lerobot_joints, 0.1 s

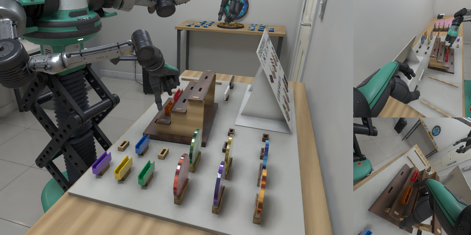R joints 61 40 -58 91 93 -72 -69, 505 -84 134, 21 5 -98, -24 97 0, 71, tips 15 -11 123, 15 105 123, 6 44 71, -10 40 61, -22 40 56. L joints 64 60 -21 65 97 -101 -26, 501 430 315, -22 -32 -92, -82 57 0, 40, tips 15 -19 125, 23 -74 125, 6 -74 125, -10 -40 66, -22 -39 59. Torso joints 288. Base. Camera 929 -804 501, -42 78 -46, 88 47 1
{"right_j1.pos": 61.3, "right_j2.pos": 40.0, "right_j3.pos": -57.9, "right_j4.pos": 90.9, "right_j5.pos": 93.2, "right_j6.pos": -71.9, "right_j7.pos": -68.8, "right_grip.pos": 74, "right_thumb_x.pos": 15.3, "right_thumb_y.pos": -11.5, "right_thumb_z.pos": 122.9, "right_index_x.pos": 15.3, "right_index_y.pos": 105.3, "right_index_z.pos": 123.4, "right_middle_x.pos": 6.1, "right_middle_y.pos": 44.1, "right_middle_z.pos": 70.8, "right_ring_x.pos": -9.8, "right_ring_y.pos": 40.5, "right_ring_z.pos": 61.1, "right_little_x.pos": -21.6, "right_little_y.pos": 39.7, "right_little_z.pos": 56.2, "left_j1.pos": 63.6, "left_j2.pos": 59.9, "left_j3.pos": -21.2, "left_j4.pos": 64.7, "left_j5.pos": 96.7, "left_j6.pos": -101.1, "left_j7.pos": -26.0, "left_grip.pos": 42, "left_thumb_x.pos": 14.8, "left_thumb_y.pos": -19.0, "left_thumb_z.pos": 124.6, "left_index_x.pos": 23.4, "left_index_y.pos": -73.8, "left_index_z.pos": 125.4, "left_middle_x.pos": 6.2, "left_middle_y.pos": -74.2, "left_middle_z.pos": 125.3, "left_ring_x.pos": -9.7, "left_ring_y.pos": -40.5, "left_ring_z.pos": 66.1, "left_little_x.pos": -21.7, "left_little_y.pos": -38.9, "left_little_z.pos": 59.3, "t1.pos": 287.9, "forward.pos": 0.0, "left.pos": 0.0, "turn_left.pos": 0.0}

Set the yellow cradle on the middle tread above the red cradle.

{"right_j1.pos": 60.0, "right_j2.pos": 45.4, "right_j3.pos": -55.7, "right_j4.pos": 89.7, "right_j5.pos": 97.0, "right_j6.pos": -73.4, "right_j7.pos": -74.0, "right_grip.pos": 75, "right_thumb_x.pos": 15.4, "right_thumb_y.pos": -12.7, "right_thumb_z.pos": 122.5, "right_index_x.pos": 15.5, "right_index_y.pos": 105.8, "right_index_z.pos": 123.2, "right_middle_x.pos": 6.1, "right_middle_y.pos": 43.4, "right_middle_z.pos": 73.8, "right_ring_x.pos": -9.8, "right_ring_y.pos": 40.2, "right_ring_z.pos": 65.0, "right_little_x.pos": -21.1, "right_little_y.pos": 39.2, "right_little_z.pos": 59.1, "left_j1.pos": 63.7, "left_j2.pos": 59.8, "left_j3.pos": -21.3, "left_j4.pos": 64.6, "left_j5.pos": 96.6, "left_j6.pos": -101.1, "left_j7.pos": -26.1, "left_grip.pos": 42, "left_thumb_x.pos": 14.7, "left_thumb_y.pos": -18.8, "left_thumb_z.pos": 124.6, "left_index_x.pos": 23.3, "left_index_y.pos": -73.8, "left_index_z.pos": 125.4, "left_middle_x.pos": 6.2, "left_middle_y.pos": -74.2, "left_middle_z.pos": 125.2, "left_ring_x.pos": -9.8, "left_ring_y.pos": -40.6, "left_ring_z.pos": 65.7, "left_little_x.pos": -21.5, "left_little_y.pos": -38.9, "left_little_z.pos": 59.3, "t1.pos": 287.9, "forward.pos": 0.0, "left.pos": 0.0, "turn_left.pos": 0.0}
